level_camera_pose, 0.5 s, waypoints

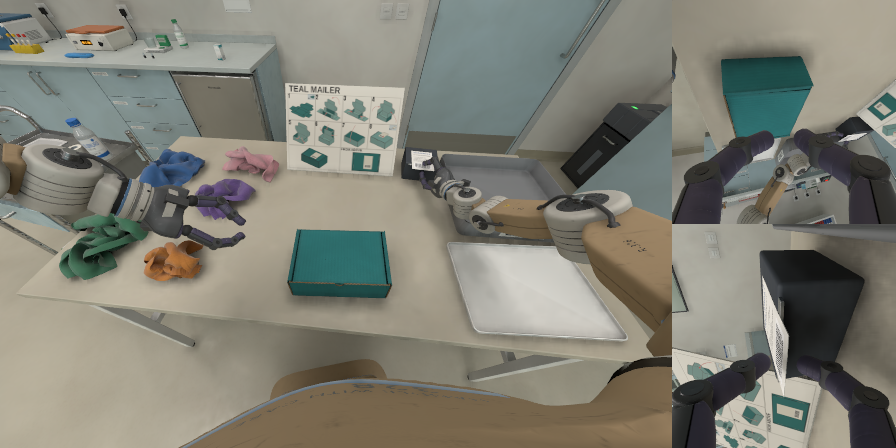R 310 484 651, -17 24 95, -5 97 -25, 21, tips 0 -19 146, 0 19 146. L -199 354 283, 64 73 25, -15 -21 97, 16, tips 0 16 146, 0 -16 147. Base. Head -10 50. Camera 560, 0 77 64, 100 0 0
R578621413483524595495597475021t500500500i500500500 L450589321564573525485479597016t500500500i500500500 B500500500 E500500

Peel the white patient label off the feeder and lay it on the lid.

R578621414483524595495597474012t500505501i500496501
